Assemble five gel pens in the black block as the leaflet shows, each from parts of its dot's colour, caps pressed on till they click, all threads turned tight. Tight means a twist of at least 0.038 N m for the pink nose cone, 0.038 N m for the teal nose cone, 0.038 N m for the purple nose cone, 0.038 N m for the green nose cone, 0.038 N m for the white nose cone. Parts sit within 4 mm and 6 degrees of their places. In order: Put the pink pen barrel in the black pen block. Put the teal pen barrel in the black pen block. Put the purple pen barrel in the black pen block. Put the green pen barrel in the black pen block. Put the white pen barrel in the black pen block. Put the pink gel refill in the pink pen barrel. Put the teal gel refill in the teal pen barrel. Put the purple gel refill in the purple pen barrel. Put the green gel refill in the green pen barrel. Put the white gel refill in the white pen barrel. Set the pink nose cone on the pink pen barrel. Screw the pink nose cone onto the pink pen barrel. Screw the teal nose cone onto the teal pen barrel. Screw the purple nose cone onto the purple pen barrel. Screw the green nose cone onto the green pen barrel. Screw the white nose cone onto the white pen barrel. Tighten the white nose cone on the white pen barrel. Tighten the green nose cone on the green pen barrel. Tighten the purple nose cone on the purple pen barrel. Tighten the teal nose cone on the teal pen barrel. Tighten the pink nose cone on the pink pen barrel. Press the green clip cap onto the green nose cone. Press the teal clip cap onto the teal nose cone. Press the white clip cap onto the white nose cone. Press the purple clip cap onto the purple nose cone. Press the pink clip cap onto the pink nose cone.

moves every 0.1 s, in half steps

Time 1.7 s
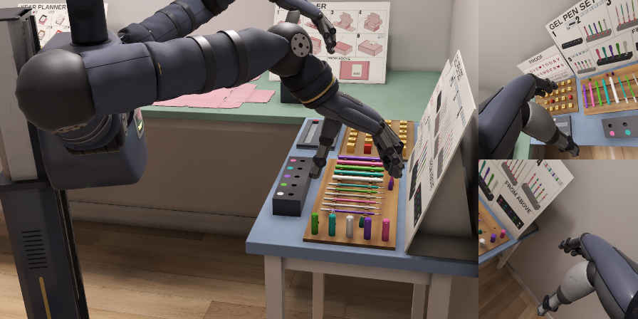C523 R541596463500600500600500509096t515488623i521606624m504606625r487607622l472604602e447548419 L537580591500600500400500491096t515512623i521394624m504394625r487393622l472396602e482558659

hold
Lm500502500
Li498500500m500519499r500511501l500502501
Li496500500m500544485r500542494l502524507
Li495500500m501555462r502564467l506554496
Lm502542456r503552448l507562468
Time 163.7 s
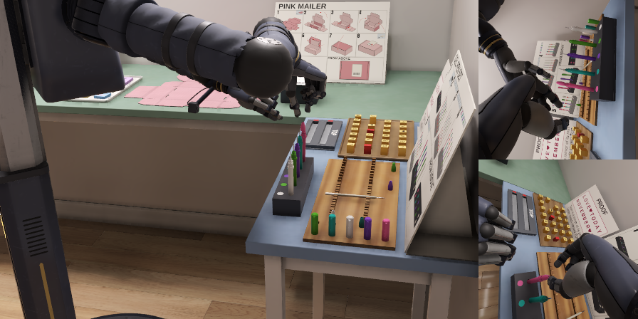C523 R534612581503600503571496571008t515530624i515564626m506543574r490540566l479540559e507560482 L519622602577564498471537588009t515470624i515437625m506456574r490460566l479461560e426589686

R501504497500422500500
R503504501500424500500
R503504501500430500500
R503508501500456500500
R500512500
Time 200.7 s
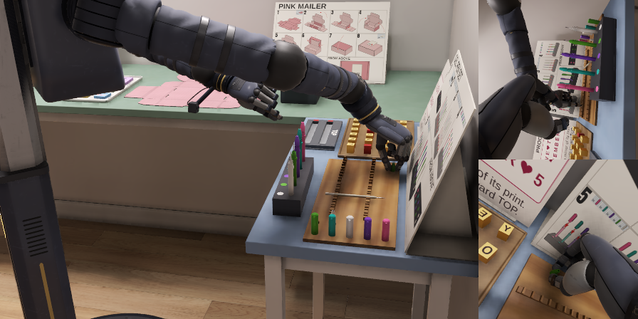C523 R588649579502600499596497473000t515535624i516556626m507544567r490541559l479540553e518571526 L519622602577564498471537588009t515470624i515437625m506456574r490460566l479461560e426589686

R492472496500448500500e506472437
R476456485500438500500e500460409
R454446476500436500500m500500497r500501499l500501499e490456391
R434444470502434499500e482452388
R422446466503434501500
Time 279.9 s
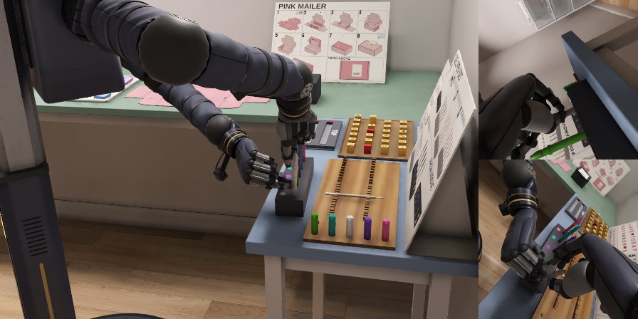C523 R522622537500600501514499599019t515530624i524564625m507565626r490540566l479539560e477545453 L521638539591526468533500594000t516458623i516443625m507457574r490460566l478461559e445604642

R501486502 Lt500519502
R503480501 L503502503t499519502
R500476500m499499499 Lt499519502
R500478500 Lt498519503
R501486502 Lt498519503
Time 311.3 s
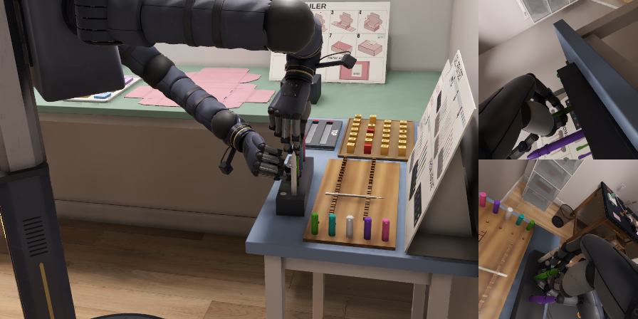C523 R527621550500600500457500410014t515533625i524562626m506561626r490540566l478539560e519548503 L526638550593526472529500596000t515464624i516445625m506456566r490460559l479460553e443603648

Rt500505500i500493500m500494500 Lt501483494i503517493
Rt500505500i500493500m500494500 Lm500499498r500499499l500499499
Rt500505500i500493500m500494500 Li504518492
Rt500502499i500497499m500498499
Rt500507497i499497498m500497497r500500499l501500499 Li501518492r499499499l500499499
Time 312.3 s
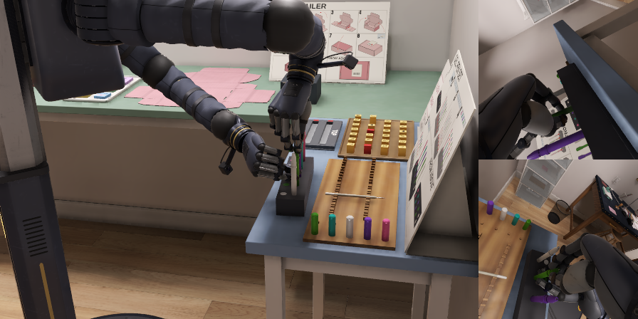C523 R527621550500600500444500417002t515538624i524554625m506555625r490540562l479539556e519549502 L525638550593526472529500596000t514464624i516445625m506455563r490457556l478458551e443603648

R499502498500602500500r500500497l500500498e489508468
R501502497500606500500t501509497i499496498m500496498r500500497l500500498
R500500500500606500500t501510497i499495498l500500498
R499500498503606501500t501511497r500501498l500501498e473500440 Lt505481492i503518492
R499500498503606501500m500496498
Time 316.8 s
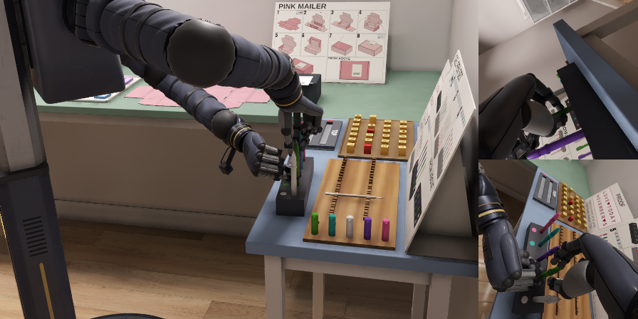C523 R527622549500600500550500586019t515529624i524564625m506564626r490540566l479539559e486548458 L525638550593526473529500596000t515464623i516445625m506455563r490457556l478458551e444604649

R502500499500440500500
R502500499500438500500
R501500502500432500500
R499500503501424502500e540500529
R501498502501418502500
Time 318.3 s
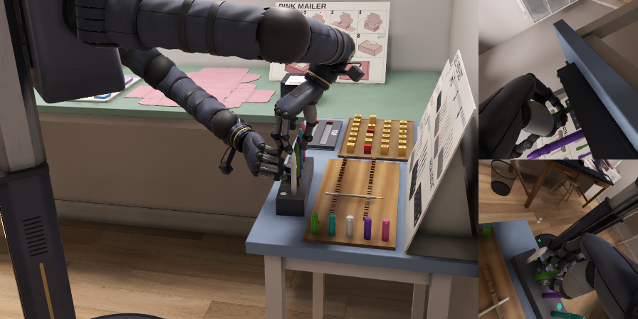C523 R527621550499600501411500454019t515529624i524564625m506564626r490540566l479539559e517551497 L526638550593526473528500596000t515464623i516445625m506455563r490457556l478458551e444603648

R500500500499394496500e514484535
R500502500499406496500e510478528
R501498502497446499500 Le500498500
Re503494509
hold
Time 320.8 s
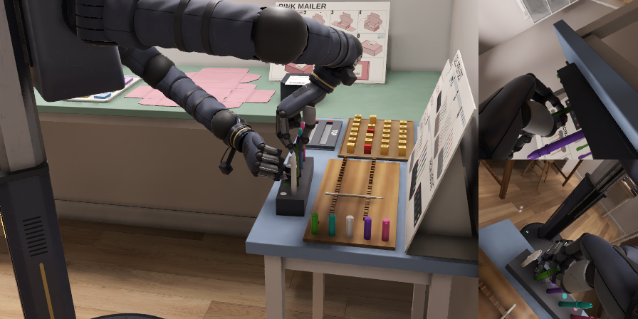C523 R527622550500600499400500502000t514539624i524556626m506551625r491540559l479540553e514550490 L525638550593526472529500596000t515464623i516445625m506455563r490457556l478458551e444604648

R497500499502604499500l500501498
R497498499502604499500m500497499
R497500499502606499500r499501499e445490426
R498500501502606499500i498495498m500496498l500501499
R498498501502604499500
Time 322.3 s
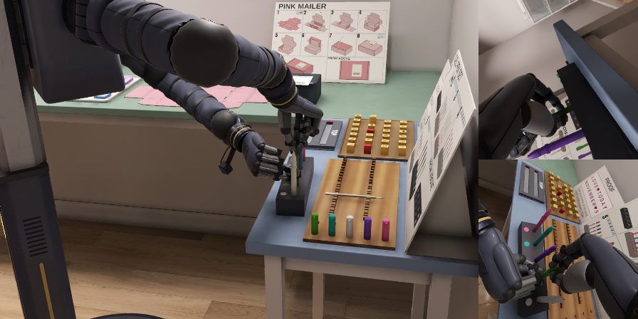C523 R527622549499600500573501568000t515540624i524556626m506549624r490542556l478542551e487548459 L525638550593526473528500596000t516464624i517445625m506455563r490457556l478458551e444604649

R499500503499578498500
R499498503499590498500e559514549
R499498504499598498500
R501498504497604499500
R501500502498606501500
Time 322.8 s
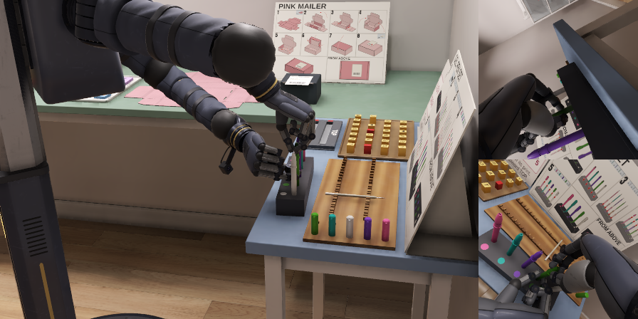C523 R527622550500600501599500488000t514540624i524556625m506549624r490543556l478542551e503553474 L526638550593526473528500596000t516464624i517445625m506455563r490457556l478458551e444604649

R499500503498594501500t501507497i499495498
R499498503497556499500t500502500i500498500m500499500
Rt500499500i500501500m500501500
R497498499498502501500t500498500i500502500m500502500
Rt500497500i500504500m500504500
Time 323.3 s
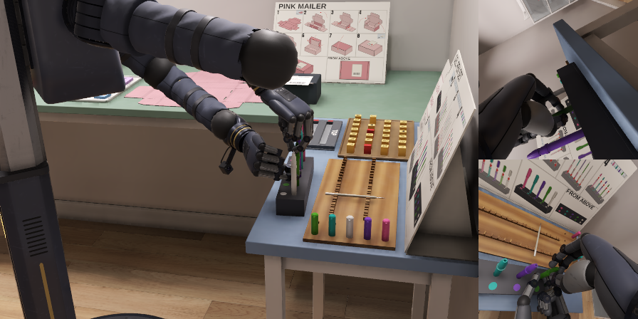C523 R527622550500600501584500446001t515538624i525558626m506551625r490543556l478542551e510558485 L525638550593526473528500596000t516464624i517445625m506455563r490457556l478458551e444604649

Rt500496500i500504500m500506500
R501500502t500493500i500508499m500514500r500498504l500499501
Ri499507499m500515500r500499504l500498505
Ri499503500m500509501r500498507l500498504
Rt501498500i499499500m500502501l501499506
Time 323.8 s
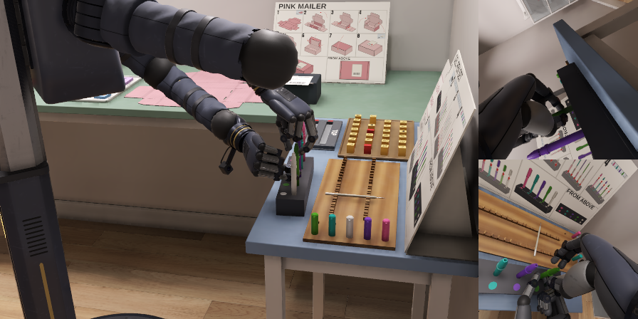C523 R527622550500600500584500446021t514531624i524567625m506567625r490541561l478540554e510558485 L525638550593526472529500596000t516464624i517445625m506455563r490457556l478458551e444604649

R500500500500490500500m500498500r500499505e498488494
R500500500500452500500m500498500r500500502l501500504
R499500498500414500500r500500502l500500502
R497500497500396500500
R497498497500394500500
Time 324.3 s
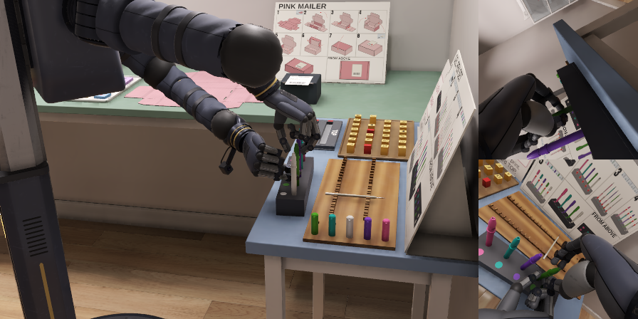C523 R527622550499600500600501498019t515530624i524565625m506565625r490540566l479539559e501553472 L525638550593526472529500596000t516464624i517445625m506455563r490457556l478458551e444604649

R497498499502402499500
R500498500502408499500
R500498500502418499500
R501498497502430499500
R501500497502436499500
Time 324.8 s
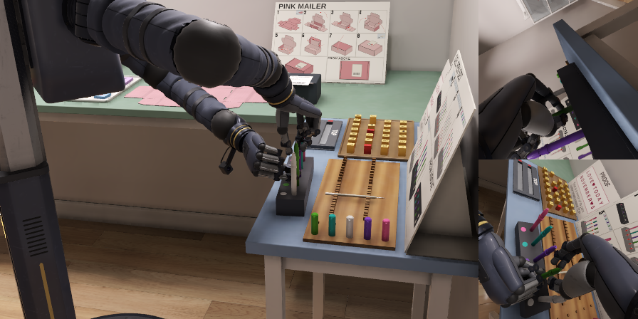C523 R526622550500600499570501572019t515530624i524565625m506564625r490540566l479539559e487548459 L525638550593526472529500596000t516464624i517445625m506455563r490457556l478458551e444604649

R502500499502438499500
R502498499502440499500
R502498499500440500500
R500500500500438500500
R500500500500432500500e530498519
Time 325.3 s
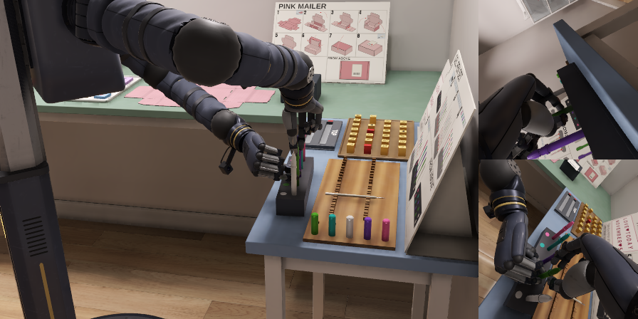C523 R527622549500600499519501598019t515530624i524565625m506564625r490540566l479539559e488548460 L525638550593526473528500596000t516464624i517445625m506455563r490457556l478458551e444604649

R501500502500426500500
R501498502502420499500
R498500501501408502500
R501500502500398500500
R501500502500394500500e565504573
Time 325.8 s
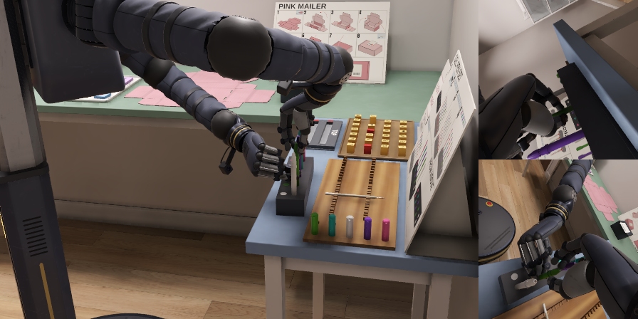C523 R527622549501600500441500581019t515530624i524565625m506564625r490540566l479539559e501550471 L525638550593526473528500596000t516464624i517445625m506455563r490457556l478458551e444604649

R501500502498394501500
R501500502497394499500
R498502501497394499500e548500578
R500500500497394499500
R500500500497394499500
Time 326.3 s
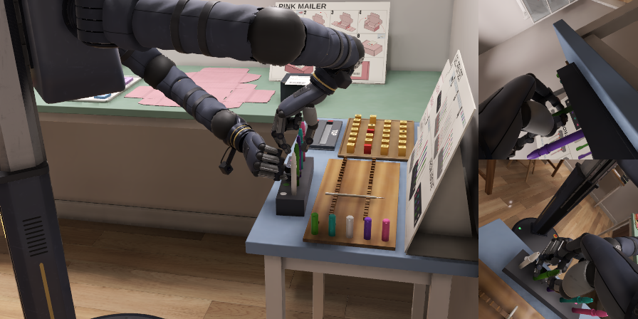C523 R527622550500600501400500494019t515530624i524565625m506564625r490540566l479539559e514550491 L526638550593526473528500596000t516464624i517445625m506455563r490457556l478458551e444604649

R501500502497394499500e524498557
R500500500497394499500
R500500500499394498500e515484537
R500500500499404498500 Le503502503
R500498500497442499500
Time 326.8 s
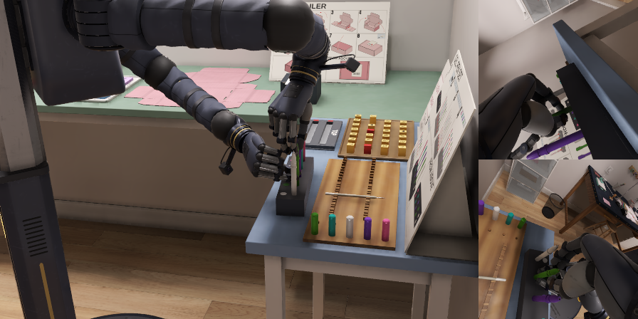C523 R527622550500600501442501418019t515530624i524565625m506564625r490540566l479539559e519547503 L525639550593526473529500596000t516464624i517445625m506455563r490457556l478458551e444604649

hold
hold
hold
R501500502500500500500
R501500502
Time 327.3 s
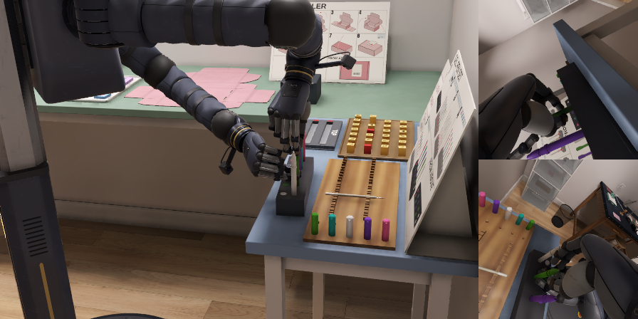C523 R527622550500600500457500410019t515530624i524565625m506564625r490540566l479539559e519547504 L526638550593526473528500596000t516464624i517445625m506455563r490457556l478458551e444604649

hold
R502500499m500499500
Rt500504500i500496500m500495500
R502500499
Ri500496500m500495500
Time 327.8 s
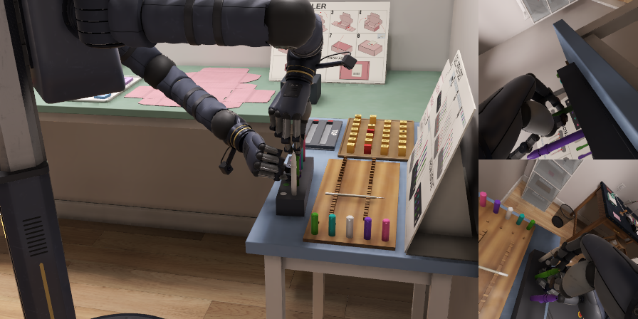C523 R527622550500600500457500410014t515532624i524562625m506561625r490540566l479539559e519547504 L526638550593526473529500596000t516464624i517445625m506455563r490457556l478458551e444603649

Rt500504500i500496500m500495500
Ri500496500m500495500
Rt500503500i500496500m500495500
Rt500504500i500496500m500497500
Rt500499500i500496500m500500499 Li503519492
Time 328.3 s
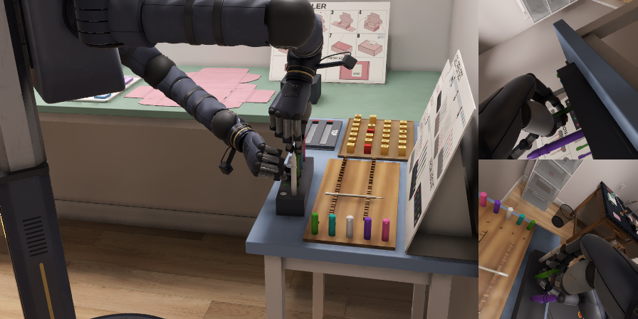C523 R527622550500600500457500410005t515536625i524556625m506555626r490540566l479539559e519547504 L526638550593526473528500596000t516464624i517445625m506455563r490457556l478458551e444603649

Ri500496500
Ri500495500m500500499
Rt500506499i499499499m500496499 Lt503480492i499521491
Rt500511497i499497498m499494498r500500497l500500498
Rl501500497 Lt503481492i499520491
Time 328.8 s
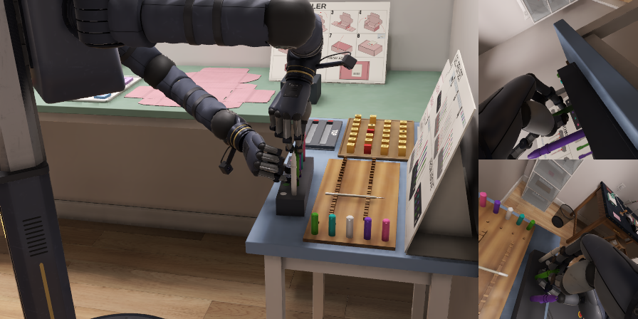C523 R527622550500600500457500410002t515537624i524554625m506555625r490540565l479539559e519547504 L525638550593526472529500596000t517464624i521444626m506455563r490457556l478458551e444604649

Rt500507498r500500497 Lt503482493i498518492
R500500500500528500500t501506498m500495498r500500497l501501498 Lt503483494i500516493
R500500500500572500500r500500497l500500498 Lt504484494i503514494
R499500498500598500500i499497499r500500497l500500498 Lt504485495
R499502498500604500500t501507498r500500497l500500498 Li502513495
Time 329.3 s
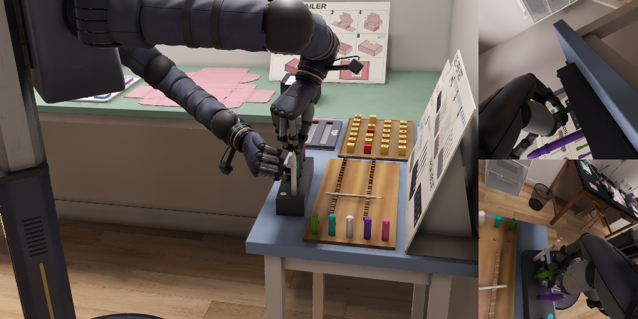C523 R527622550500600500421500438001t515538624i524554625m506554625r490540560l479540555e518549501 L525638550593526473529500596000t517464624i517444625m506455563r490457556l478458551e444603649

R499500498500606500500t501509498i498496499l500501498 Lt503483494i502516494
R499500498502606499500t501510497i498495498m500495498r500501498l500501498e476502443 Lt503481493i502518493
R499500498502604499500l500501498
R499500498502604499500r499501498 Lt503482493i503517493
R499502498502606499500m500494497l500501499e452494423 Lt503483493i503516493
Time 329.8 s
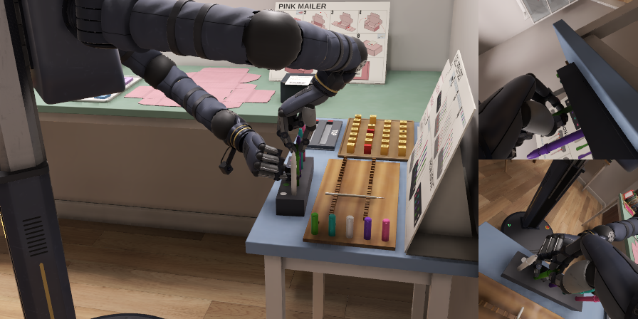C523 R528622550500600499406501533001t515538624i523554625m506554625r490541557l479541552e510551484 L526638550593526473529500596000t516463624i516444626m506455563r490457556l478458551e444604649

R497502499502606499500r499501499l500501499 Lt503484494i503515494
R497500499502606499500 Lt503485494
R497500499502606499500 Lt503484494
R498500501502598499500t500510496m499494497r500502499 Lt503483493i502517493
R496500501502586499500 Lt503482493
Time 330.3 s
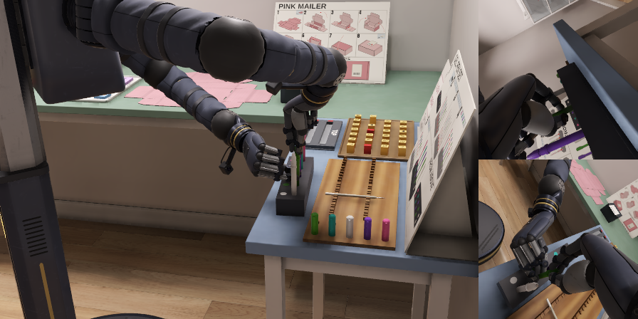C523 R528622549500600499468501595001t515538624i523554625m507554625r490542556l478542551e495549465 L526638550593526472529500596000t517464624i517444626m506455563r490457556l478458551e444604649

R496502501500578500500
R498502501500572500500 Lt503481493i503518493
R498500501502564499500
R496500501502560499500
R498500501500560500500 Lt502483493i503517492
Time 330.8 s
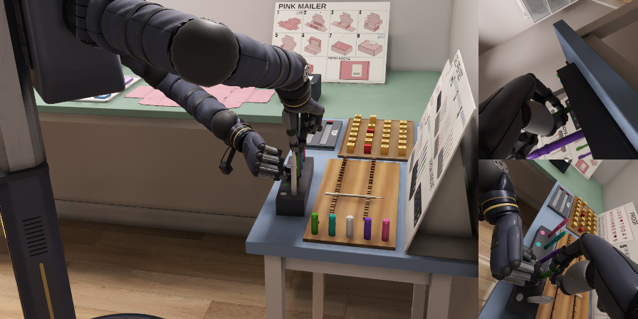C523 R527622550500600500541500591001t515538624i523554625m506554625r490543556l478542551e487548459 L525638550593526472529500596000t516463624i516444626m506455563r490457556l478458551e444604649

R498500501500562500500 Lt502484494i503516493
R501500502500562500500
R501502502500564500500i500496498 Lt502482493i503517493
R501502502500576500500 Lt503480492i504519492
R501500502500588500500e553510543 Li504520492
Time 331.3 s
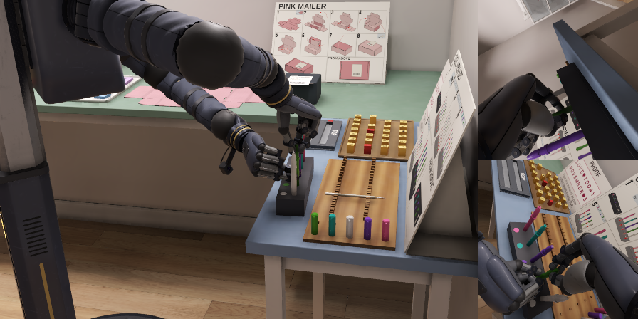C523 R527622550499600500586500550001t515538624i524553624m506554625r490543556l478542551e490550461 L525638550593526473528500596000t516463624i518444625m506455563r490457556l478458551e444604649

R501500502500596500500 Li502520491
R503500503498602501500i499498500 Lt501480492
R501502502498606501500 Lt503481492i504518492
R501502502498606501500t500509497
R499500503496574501500t500504499i500498499m500497499 Lt503482493
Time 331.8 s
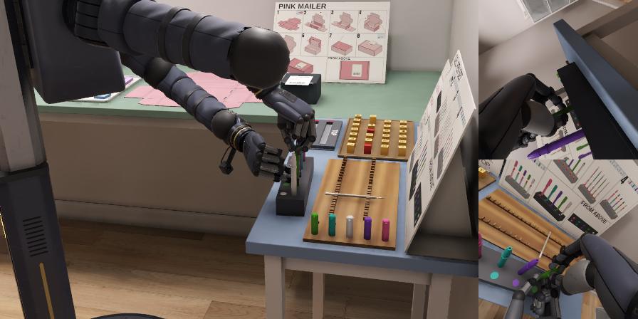C523 R527622550500600502591500458001t515538624i524554625m506554625r490543556l478542551e508557481 L526638550593526472529500596000t518464624i522445626m506455563r490457556l478458551e444603649

R499500503496530501500t500499500i500500499m500501500 Lt501481492i497519491
Rt500498500i500502499m500502500 Lt501479491i496520490
Rt500497500i500503500m500503500
Rt500496500i500505500m500504500 Lt502477491i496520490
Rt500494500i500507501m500508500r500499502l500499501 Li500520491
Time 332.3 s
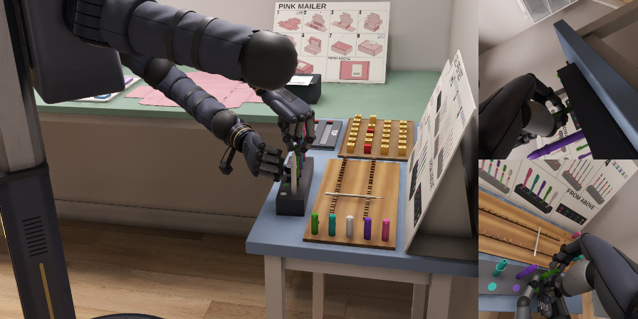C523 R527622550500600500584500446008t515534624i524557625m506558625r490543556l478542551e510558485 L525638550593526472529500596000t516464623i517445625m506455563r490457556l478458551e444604649

Ri500507501r500498506l501498505
Rr500499504l500498504 Lt505478491i503519492
Rr500497504l501498504 Lt505480492
Rr500498504l501498503 Lt504482493i499520491
R500500500500470500500 Lt502483493i494521490
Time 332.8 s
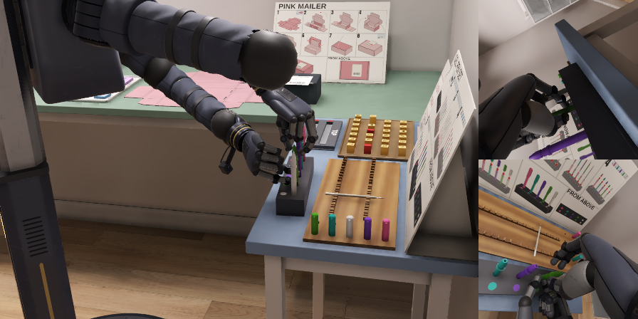C523 R527622550500600500584500446019t515530624i524564625m506564625r490540562l479539556e510558485 L525638549593526472529500596000t519463623i527445626m506455563r490457556l478458551e444604649

R500500500500426500500t500500501l500500502e462474439
R499500498500400500500r500500502 Lt503484494i498519492
R497498497502394499500l500501501 Lt505483494i503516494
R497498497502398499500r500501502l500500501
R499498498502406499500
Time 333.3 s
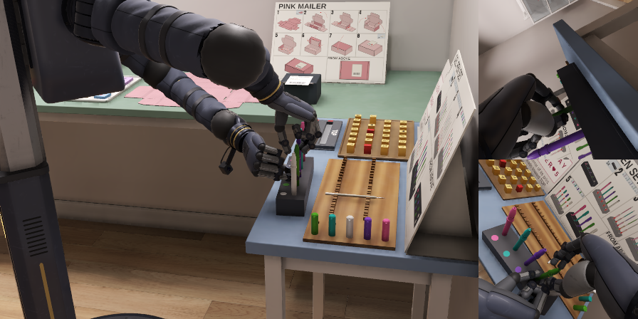C523 R527622550499600499596501528019t515530625i524564625m506564625r490540565l478539559e495551466 L525638550593526473529500596000t517463623i517444626m506455563r490457556l478458551e444603649

R502500499502414499500 Lt504484494i502516493
R502500499502426499500 Lt503486495i501515494
R501498497502434499500
R501498497502438499500 Lt503485494i501516493
R502498499502440499500
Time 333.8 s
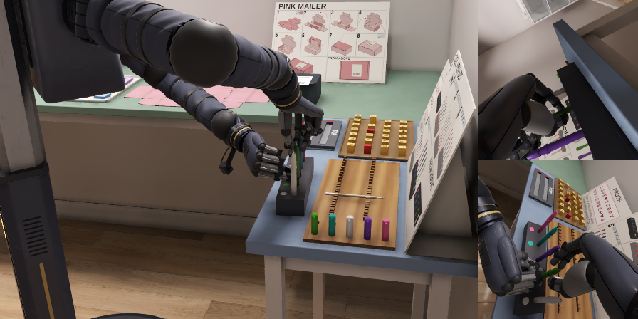C523 R527622550500600499560501580019t515530625i524564625m506565625r490540566l478538559e487548459 L526638550593526473528500596000t517464624i517444626m506455563r490457556l478458551e444603649

R502498499500440500500
R502500499500438500500 Lt504480492i504518492
R500500500500436500500 Lt504479492i504519492
R501500502500430500500e533498522 Li502520491
R501500502503422501500 Li495523489
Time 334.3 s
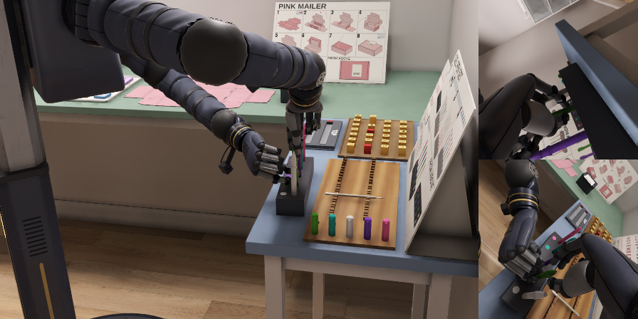C523 R527622549500600499498501600019t515530625i524564625m506564625r490540566l478538559e491548462 L525638549593526472529500596000t519464624i526445626m506455563r490457556l478458551e444603648

R501500502501412502500
R501500502500402500500 Li501521490
R501498502500396500500e564508569 Lt505481492i504518492
R498500501500394500500 Lt504482493i503517493
R501500502499394498500 Li499519491
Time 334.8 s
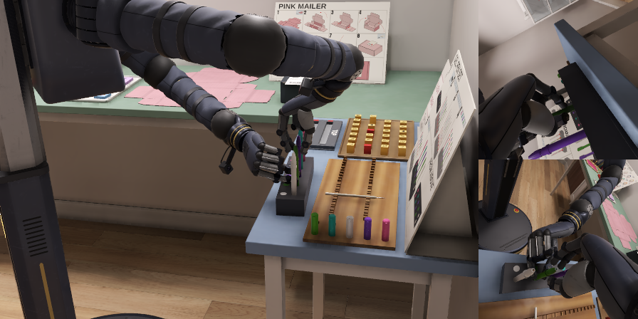C523 R527622550500600501419500559019t515530625i524564625m506565625r490540566l478538559e506550478 L525638549593526472529500596000t519463624i524444626m506455563r490457556l478458551e444603649

R501502502497394499500e550504578 Li496521490
R503502501497392499500 Li499520491
R500500500497392499500e538492574
R500500500497394499500
R500500500497394499500 Lt503481493i497521490
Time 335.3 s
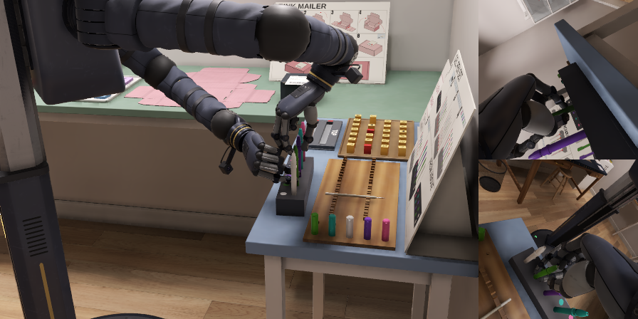C523 R527622550500600501407501462019t515530625i524564626m506564625r490540566l478538559e517550497 L525638549593526472529500596000t519464624i525445626m506455563r490457556l478458551e444604649

R500502500497394499500e515494543
R500502500497396499500e512482536
R498500501499426498500 Li502518492
R498500501499470498500 Lt504481493i503517493
hold
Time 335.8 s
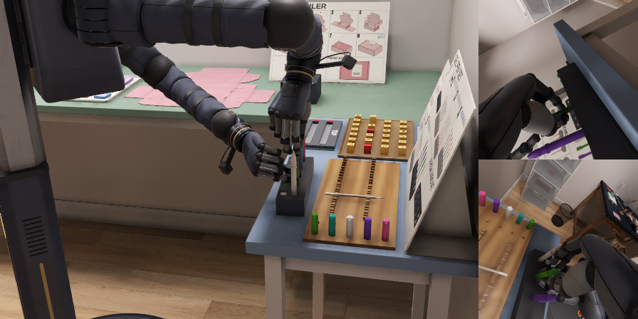C523 R527622550500600501457501410019t515530625i524564626m506564625r490540566l478538559e519548504 L525638550593526472529500596000t518464624i519444626m506455563r490457556l478458551e444603648

R502502499
R502500499500500500500 Lt504483493i502517493
Lt504484494i503516494
Li503515494
Li503516494
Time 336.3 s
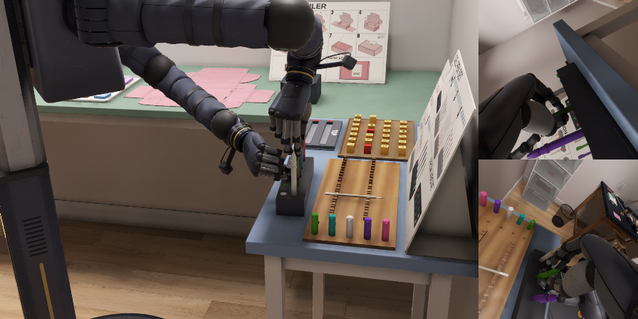C523 R527622550500600500457500410019t515530625i524564626m506564625r490540566l478538559e519548504 L525638550593526473528500596000t518463624i517444626m506455563r490457556l478458551e444603649

R500498500498500501500t500506500i500494500m500495500 Lt503484494
hold
Rt500506500i500494500m500495500
Rt500506500i499494500m500495500
Rt500506500i499494500m500495500 Lt503486495
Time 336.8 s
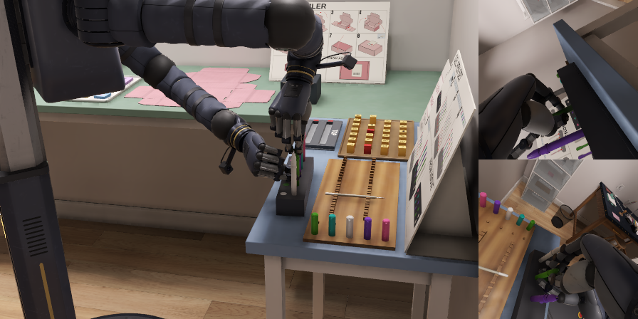C523 R527622550500600499457499410006t515536625i524557626m506559625r490540566l478538559e519548504 L525638550593526473529500596000t518463624i517444626m506455563r490457556l478458551e444603648

Rt500506500i500494500m500495500
R500500500500514500500t500504499i500497499m500499499e501496502
R500502500500554500500t501508497i499496498m500497498r500500499l501501500 Li501515494
R500502500500590500500t502513495i498495497m500495497r500500497l501501498
R499502498500602500500t502514495m500494497e487508462
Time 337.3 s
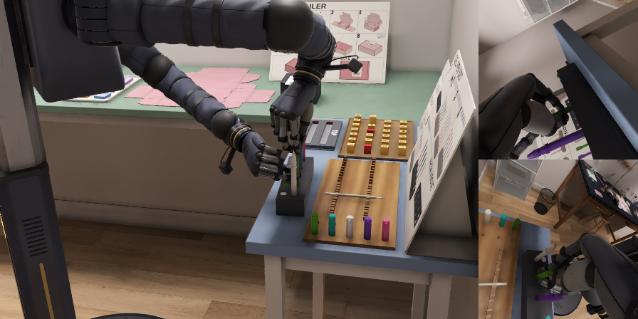C523 R527622550500600499427499432001t514539625i524553625m506557625r490540565l479539559e519549502 L525638550593526472529500596000t517464624i516444626m506455563r490457556l478458551e444603648

R499500496502604499500r500500497l501500497
R499500498502606499500t502512496i499494498m499494497r500500497
R499500498500606500500r500500497l501500498e472500438
R499500498500604500500t503512496r500500497l500500498 Lt502485495
R499500498502604499500
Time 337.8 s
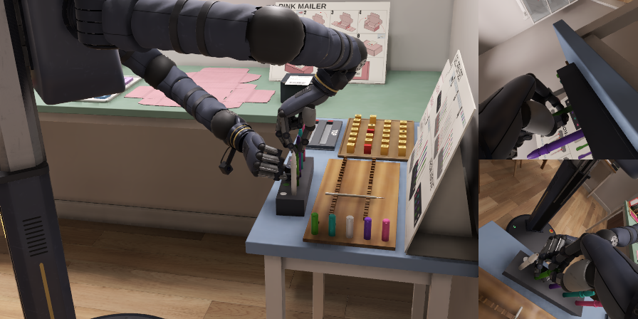C523 R528622550500600499403500525000t514540624i524553625m506556625r490540561l479539555e512550486 L525638550593526473529500596000t517464624i516444626m506455563r490457556l478458551e444604649

R497500499502606499500i498495498r500500497l500500498
R497500499502606499500e442494425
R497500499502604499500
R496502499502602499500t502511496r500501498l500501499
R496502501501592497500 Lt501485494
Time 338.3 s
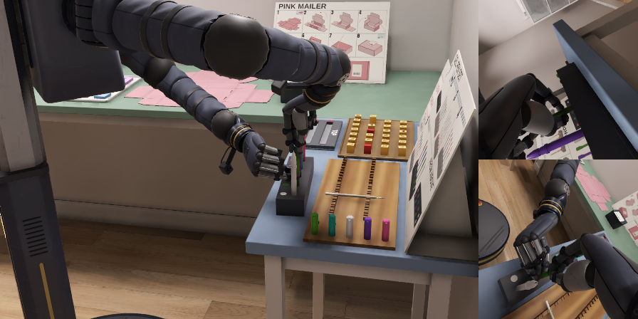C523 R527622549499600499469500595000t514540624i524552625m506557625r490540558l479540553e496548466 L526638550593526473529500596000t517464624i516445625m506455563r490457556l478458551e444603649

R498500501499582498500
R498500501500574500500t502511496r499501499l500501499
R498502501502566499500
R496502501500562500500 Lt502482493i503516493
R496500501500560500500t505510497i500499500m500492497r500502499l500501499 Lt502480493i503517493
